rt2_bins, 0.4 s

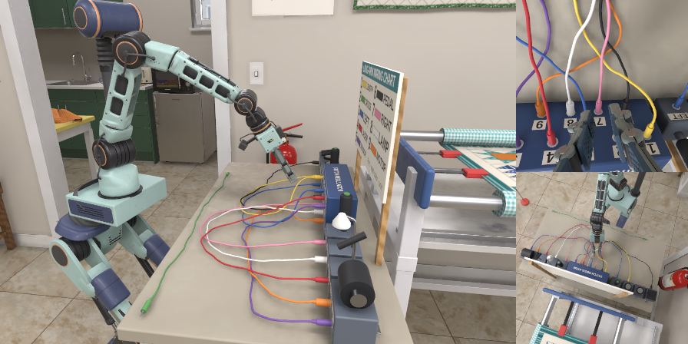R 601 174 144, 43 27 -86, -54 84 -1, 21. Base. Camera 918 -838 548, -37 86 -35, 92 39 0

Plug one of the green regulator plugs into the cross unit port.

0 57 173 118 127 129 190 216 128 128 128
